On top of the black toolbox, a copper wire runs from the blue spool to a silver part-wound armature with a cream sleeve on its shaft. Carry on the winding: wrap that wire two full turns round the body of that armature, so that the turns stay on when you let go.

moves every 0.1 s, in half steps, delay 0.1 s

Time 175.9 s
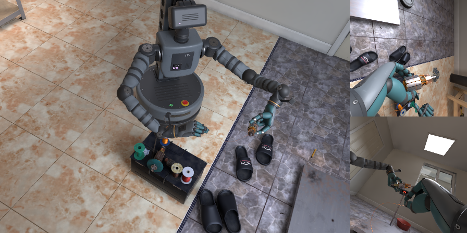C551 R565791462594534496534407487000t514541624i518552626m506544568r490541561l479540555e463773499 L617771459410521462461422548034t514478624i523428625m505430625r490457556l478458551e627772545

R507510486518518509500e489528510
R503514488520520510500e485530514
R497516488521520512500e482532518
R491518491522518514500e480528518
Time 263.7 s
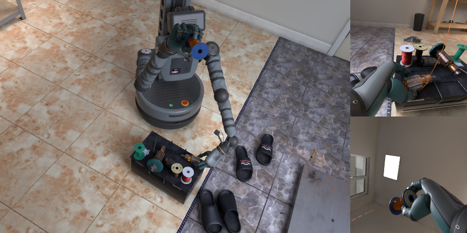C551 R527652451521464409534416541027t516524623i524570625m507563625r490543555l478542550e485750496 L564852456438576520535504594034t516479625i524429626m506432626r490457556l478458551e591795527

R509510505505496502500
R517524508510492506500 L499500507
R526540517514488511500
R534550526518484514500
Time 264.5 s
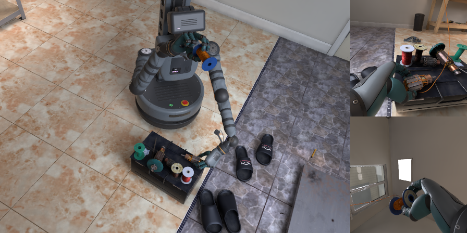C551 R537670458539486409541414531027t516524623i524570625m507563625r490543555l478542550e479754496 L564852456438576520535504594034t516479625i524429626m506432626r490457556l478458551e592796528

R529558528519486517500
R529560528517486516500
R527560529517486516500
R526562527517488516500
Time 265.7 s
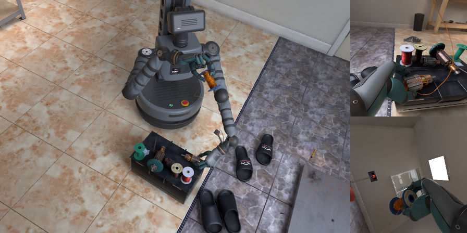C551 R551710474556533424564425514027t516524623i524570625m507563625r490543555l478542550e471764496 L564852456438576520535504594034t516479625i524429626m506432626r490457556l478458551e592796528

hold
hold
R499500503 Le485480487
R495510503501502506500
R486524502502504514500
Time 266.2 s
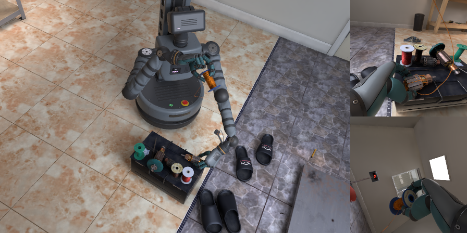C551 R551710474556534424564425514027t516524623i524570625m507563625r490543555l478542550e471764496 L564852456438576520535504594034t516479625i524429626m506432626r490457556l478458551e591794527

R478540506504504522500
R474554506507506528500
R472560507509506529500
R473560508509504529500
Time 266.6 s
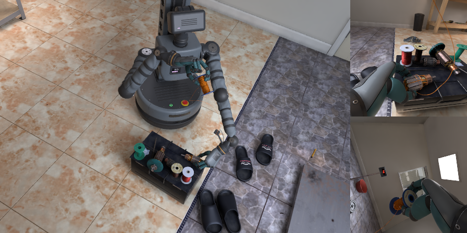C551 R546719475547544424576435510027t516524623i524570625m507563625r490543555l478542550e465763497 L564852456438576520535504594034t516479625i524429626m506432626r490457556l478458551e591793527

R474560510511504528500
R476562509513504527500
R476562509513502527500
R477562508515502526500
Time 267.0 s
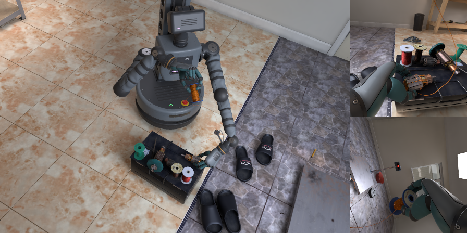C551 R540733476534559426588452503027t516524623i524570625m507563625r490543555l478542550e460764499 L564852456438576520535504594034t516479625i524429626m506432626r490457556l478458551e591793527

R477562507515502526500
R478562506515502526500
R478562506516502524500
R479564503517502523500
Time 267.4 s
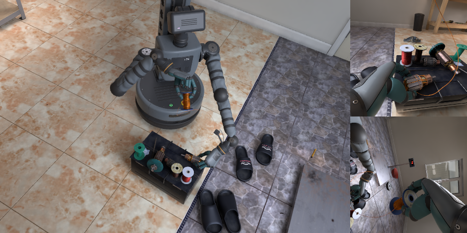C551 R534748478520571433596471497027t516524623i524570625m507563625r490543555l478542550e456765501 L564852456438576520535504594034t516479625i524429626m506432626r490457556l478458551e591793527

R479564503517502521500
R480564505517500521500
R480564505516500519500
R482566504516502519500
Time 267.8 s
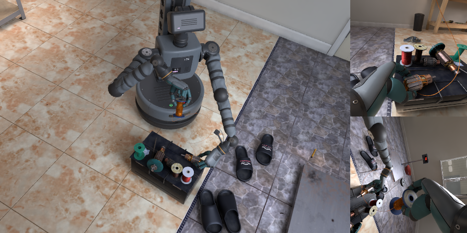C551 R529763479507581442599488494027t516524623i524570625m507563625r490543555l478542550e453768503 L564852456438576520535504594034t516479625i524429626m506432626r490457556l478458551e591793527

R482566504517502516500
R485562505517502512500
R489550505515502508500
R493536503512502506500
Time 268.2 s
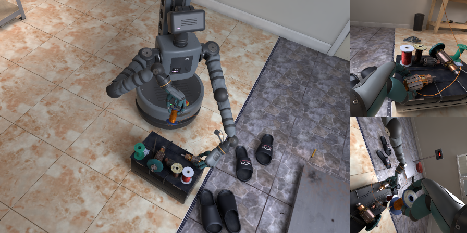C551 R525778480496588453600500492027t516524623i524570625m507563625r490543555l478542550e450773504 L564852456438576520535504594034t516479625i524429626m506432626r490457556l478458551e591793527

R495518503
hold
R501498502
hold
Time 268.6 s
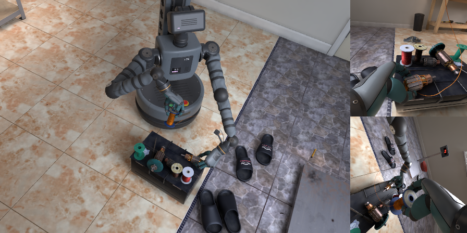C551 R523783480493590458600503491027t516524623i524570625m507563625r490543555l478542550e449775505 L564852456438576520535504594034t516479625i524429626m506432626r490457556l478458551e591793527

hold
hold
hold
R501500502502500499500
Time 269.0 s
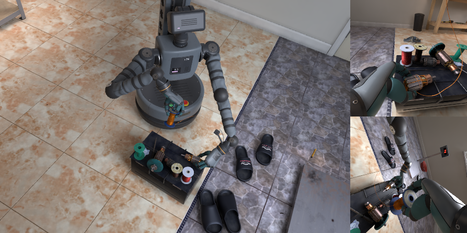C551 R523783480493590458600503491027t516524623i524570625m507563625r490543555l478542550e449775505 L564852456438576520535504594034t516479625i524429626m506432626r490457556l478458551e591793527

R498514501506502499500
R495532503513504500500
R489550505521508497500
R487562506526512494500
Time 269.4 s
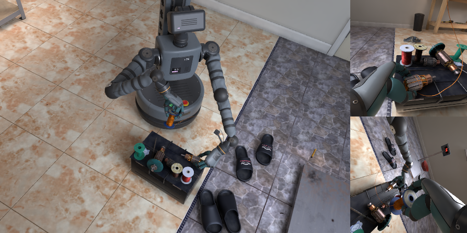C551 R523787480493592463599504490027t516524623i524570625m507563625r490543555l478542550e448776506 L564852456438576520535504594034t516479625i524429626m506432626r490457556l478458551e591793527

R487566506529514491500
R486566504527516487500
R485564505526520485500
R487562506524520486500
